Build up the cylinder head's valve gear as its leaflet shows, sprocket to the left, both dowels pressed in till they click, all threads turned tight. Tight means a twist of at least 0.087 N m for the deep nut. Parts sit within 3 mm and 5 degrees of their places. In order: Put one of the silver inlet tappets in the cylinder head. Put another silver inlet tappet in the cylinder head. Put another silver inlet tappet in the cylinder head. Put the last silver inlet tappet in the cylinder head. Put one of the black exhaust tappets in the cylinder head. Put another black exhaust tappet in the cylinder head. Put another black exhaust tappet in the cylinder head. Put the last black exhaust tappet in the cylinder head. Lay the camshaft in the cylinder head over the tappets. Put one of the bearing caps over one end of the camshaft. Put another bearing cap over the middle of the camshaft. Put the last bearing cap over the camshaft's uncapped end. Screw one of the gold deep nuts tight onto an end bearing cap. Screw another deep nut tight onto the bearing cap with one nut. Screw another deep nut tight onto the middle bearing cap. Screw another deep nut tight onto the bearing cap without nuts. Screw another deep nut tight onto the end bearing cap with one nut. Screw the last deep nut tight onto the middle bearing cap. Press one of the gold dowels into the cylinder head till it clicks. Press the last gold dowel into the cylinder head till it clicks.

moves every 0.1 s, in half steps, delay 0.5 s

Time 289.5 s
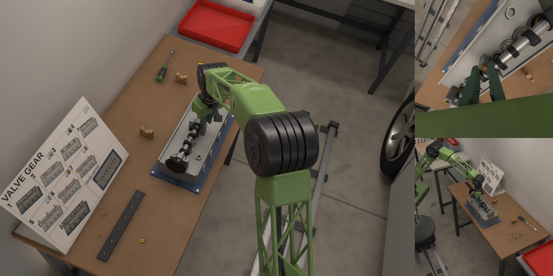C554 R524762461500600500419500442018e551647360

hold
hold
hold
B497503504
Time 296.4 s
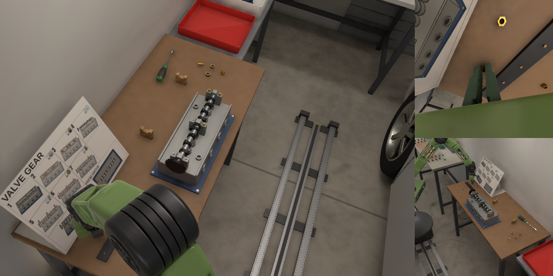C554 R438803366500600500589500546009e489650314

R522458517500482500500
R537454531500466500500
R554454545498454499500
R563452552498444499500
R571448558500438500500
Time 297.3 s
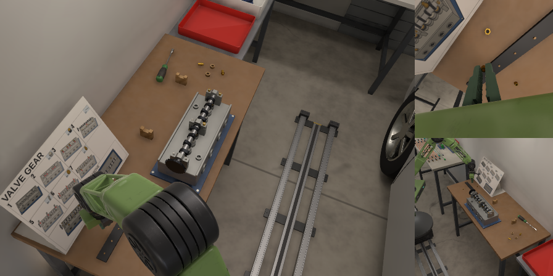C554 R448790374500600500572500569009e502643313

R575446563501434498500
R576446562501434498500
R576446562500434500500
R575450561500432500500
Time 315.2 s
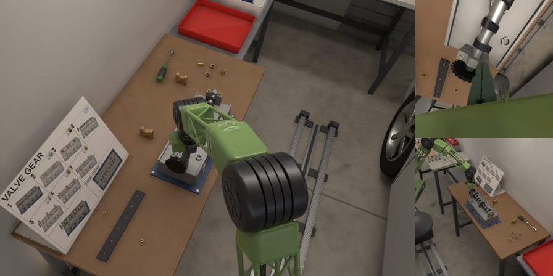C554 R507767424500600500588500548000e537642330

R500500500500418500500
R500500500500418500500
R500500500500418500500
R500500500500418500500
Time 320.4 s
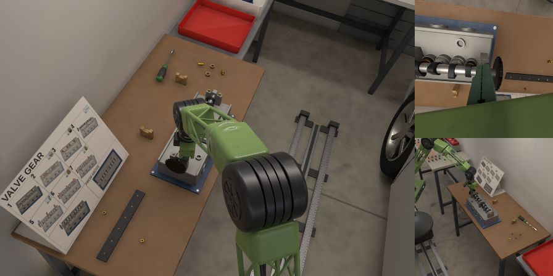C554 R507768423500600500481500402000e537642331

R500512500498536499500
hold
hold
R500502500500502500500
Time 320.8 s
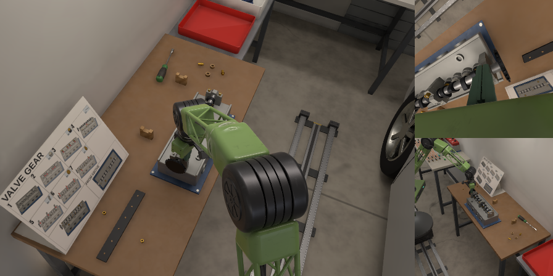C554 R507768424500600501428500431000e537642331

R500496500500496500500
R500494500500468500500
R500496500500436500500
R500500500500420500500
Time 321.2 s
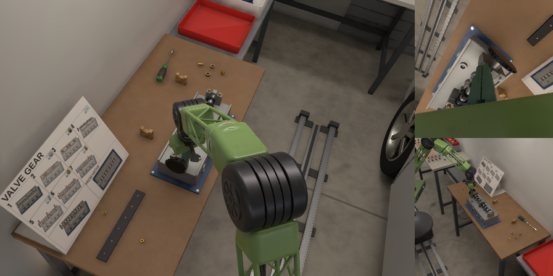C554 R507768424500600500414500449000e537642331

R500500500500418500500
R500500500500418500500
R500500500500418500500
R500500500500418500500
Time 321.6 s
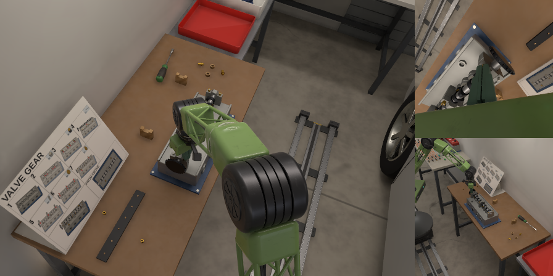C554 R507767424500600500429500430000e537642330

R500500500500418500500
R500500500500420500500
R500500500500420500500
R500500500500418500500
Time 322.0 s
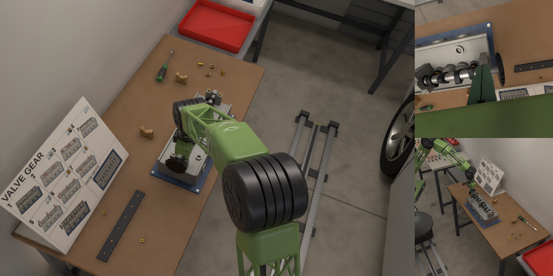C554 R507767424500600500483500402000e537642330

R500500500500418500500
R500500500500418500500
R500500500498418499500
R500502500498418499500
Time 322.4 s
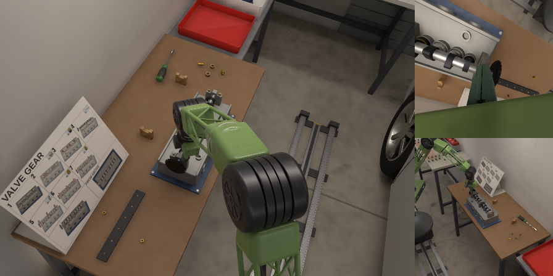C554 R507767424500600500543500410000e537642330

R500502500500418500500
R502500501500418500500
R500500500500418500500
R500502500500418500500
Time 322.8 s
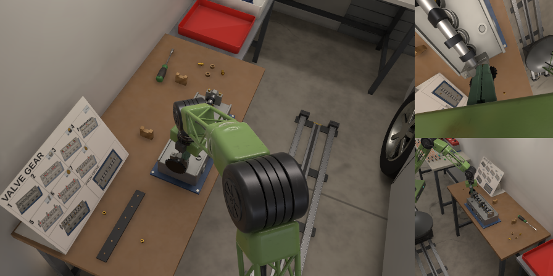C554 R507767423500600500587500451000e537642330

R500500500500418500500
R500498500500418500500
R500500500500418500500
R500500500500418500500
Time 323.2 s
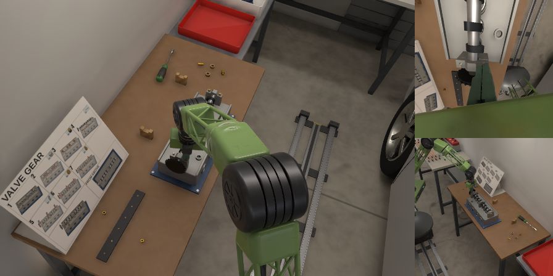C554 R507767424500600500599500511000e537642331

R500502500500420500500
R500500500500420500500
R500498500500418500500
R500500500500418500500
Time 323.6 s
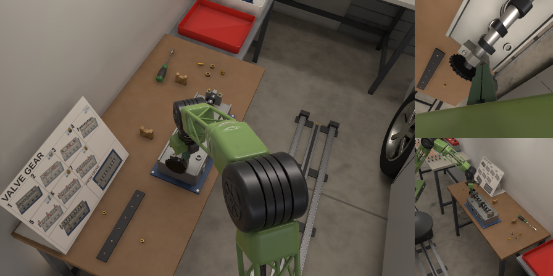C554 R507767424500600500574500567000e537642330

R500500500500418500500
R500500500500418500500
R500500500500418500500
R500500500500418500500
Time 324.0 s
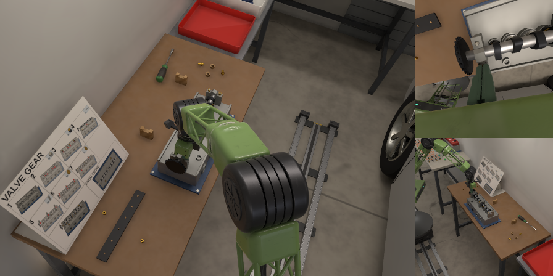C554 R507767424500600500522500598000e537642331

R500500500500418500500
R500500500500418500500
R500500500500418500500
R500500500500418500500
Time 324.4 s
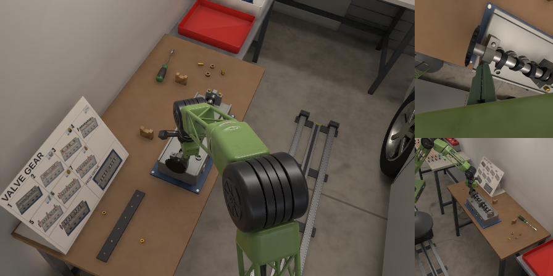C554 R507767424500600500461500592000e537642331

R500502500500418500500
R500500500500418500500
R500502500500430500500
R500506500500460500500
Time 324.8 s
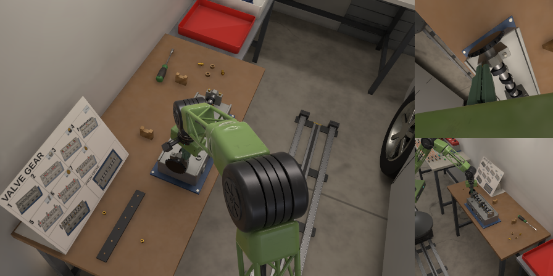C554 R507767424500600500415500552000e537642331

R500510500500498500500
R500508500500540500500
R500506500500570500500
R500508500500582500500
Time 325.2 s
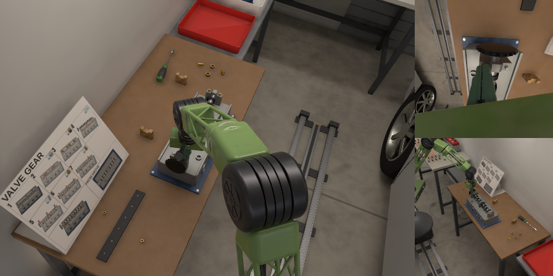C554 R507767424500600500400500496000e537642331

R500508500500584500500
R500508500500584500500
R500508500500584500500
R500510500500584500500
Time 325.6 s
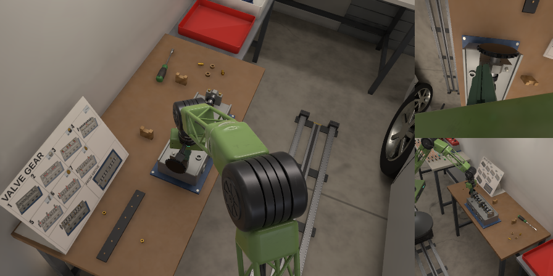C554 R507768424500600500402500518000e537642331

R500510500500584500500
R498510499500584500500
R498510499500584500500
R498512499499584502500
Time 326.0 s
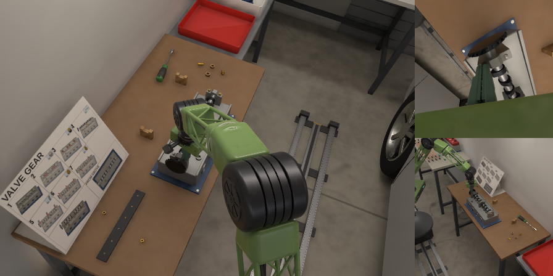C554 R508768424500600500436500577000e537642331

R500512500499584502500
R500512500498584499500
R499512502498584499500
R497512500499584502500
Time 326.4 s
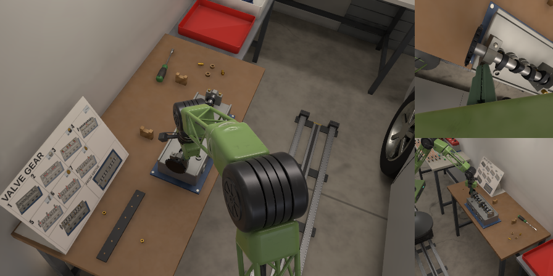C554 R508768424500600501485499599000e537642331

R499512502500584500500
R499512502500584500500
R499512502500584500500
R499512502500584500500
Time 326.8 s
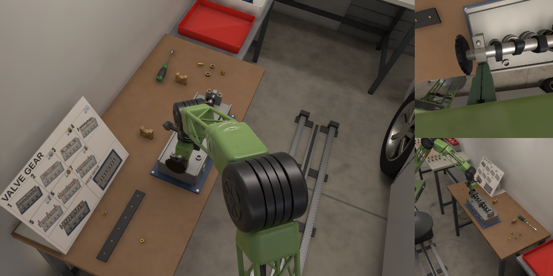C554 R508768423500600500545500589000e537642331

R499512502500584500500
R499512502500584500500
R499512502500584500500
R499512502500584500500
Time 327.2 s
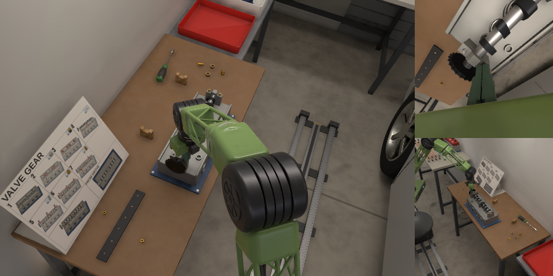C554 R508768423500600500588500547000e537642331

R500512503500584500500
R500512503500584500500
R500512503500584500500
R499512502500584500500
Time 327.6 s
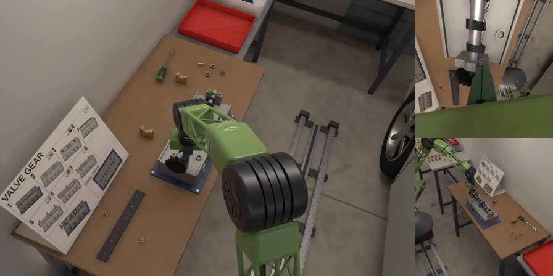C554 R507768423500600500599500487000e537642331

R502512501500584500500
R502512501500584500500
R502512501500584500500
R502512501500584500500
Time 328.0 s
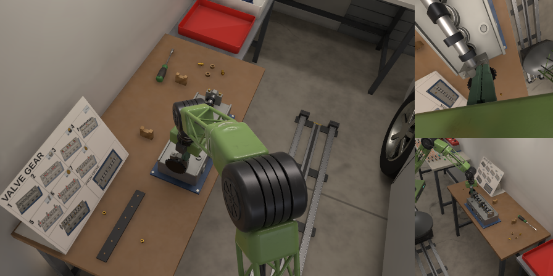C554 R507768423500600500573500432000e537642331

R502512501500586500500
R502512501500586500500
R502512501498584499500
R502512501498584499500
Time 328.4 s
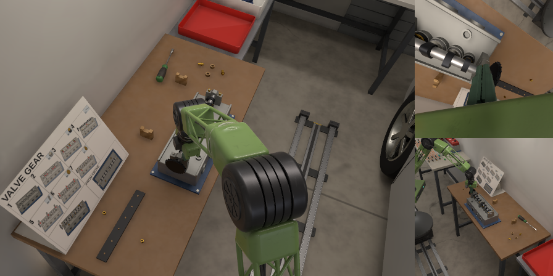C554 R507768423500600500520500402000e537642331

R500512500500584500500
R500512500500584500500
R502512501500568500500
R502512501498536499500
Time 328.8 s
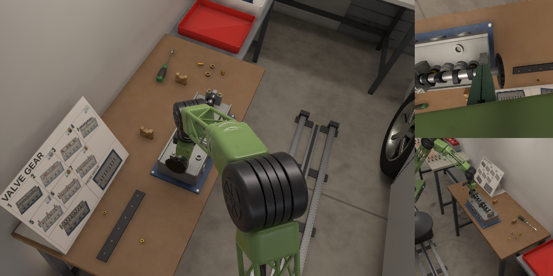C554 R507768424500600500459500409000e537642331

hold
R500512500
hold
R500506500500502500511
